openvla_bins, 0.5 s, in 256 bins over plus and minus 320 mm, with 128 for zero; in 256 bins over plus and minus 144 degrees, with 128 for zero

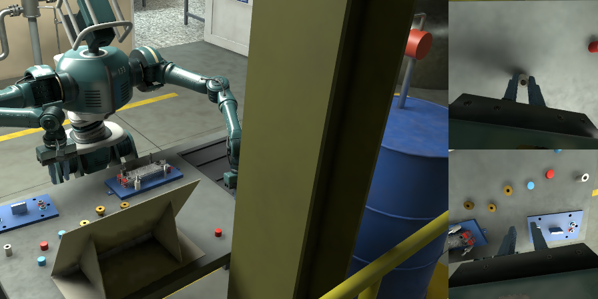R -520 90 1525, -6 87 50, -77 27 -57, 30. L 63 193 1710, 6 96 28, -91 16 -38, 20. Base. Camera 1041, 6 -86 -50

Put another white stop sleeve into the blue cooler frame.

128 128 128 128 128 128 70 128 122 125 128 128 128 34 128 128 128
